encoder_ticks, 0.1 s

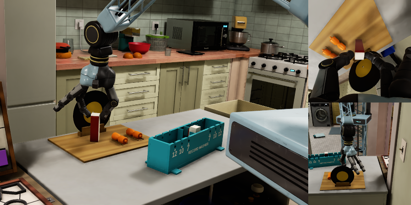R joints -12 59 13 71 -21 43 -35, 888 268 113, 16 0 -99, 39 92 6, 29, tips 0 -28 176, 30 125 157, 0 24 178, -30 123 159. Torso joints 624. Camera -338 605 486, 88 -40 -25, -40 -92 7
1916,2720,2196,2861,1814,2540,1653,29,0,-28,176,30,125,157,0,24,178,-30,123,159,624

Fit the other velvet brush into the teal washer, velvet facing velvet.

1916,2720,2196,2861,1814,2540,1653,10,0,-23,176,30,126,156,0,19,178,-30,125,157,624
